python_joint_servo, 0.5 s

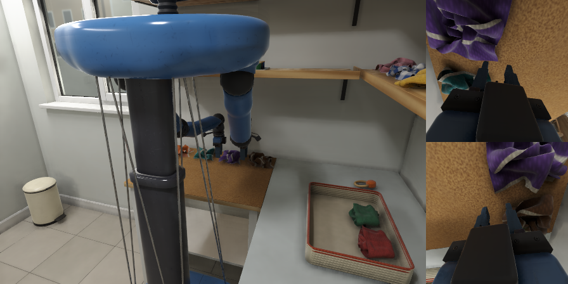R joints -9 33 61 1 -94 -78, 622 -125 841, 0 1 -100, 100 -4 0, 38. L joints -19 36 55 0 -90 -67, 617 30 838, 3 0 -100, -100 -7 -3, 38. Torso joints 698. Base. Camera -774 -432 1460, 88 32 -35, 33 -94 -2
right.servo_j([-0.162, 0.576, 1.068, 0.010, -1.640, -1.368])
right.gripper.move(0.038)
left.servo_j([-0.335, 0.630, 0.967, -0.006, -1.571, -1.162])
left.gripper.move(0.038)
torso.move(0.698)
base.move(0.000, 0.000, 0.000)

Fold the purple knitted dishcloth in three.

right.servo_j([-0.214, 0.651, 0.829, 0.027, -1.461, -1.453])
left.servo_j([-0.327, 0.718, 0.705, 0.012, -1.393, -1.019])
